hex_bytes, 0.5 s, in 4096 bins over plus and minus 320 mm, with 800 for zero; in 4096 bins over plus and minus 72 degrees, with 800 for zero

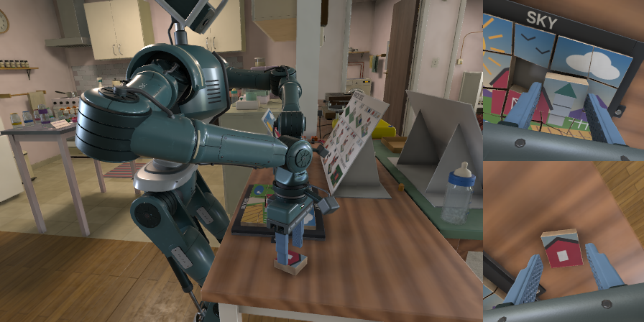R 85 363 495, 0 100 0, -59 0 -81, 57. L 115 346 688, -1 100 1, -14 1 -99, 57. Base. Camera 405, -2 32 95, 100 5 0

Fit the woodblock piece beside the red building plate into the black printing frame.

8007FF8418008008007C480080C86D80080080081D800800800
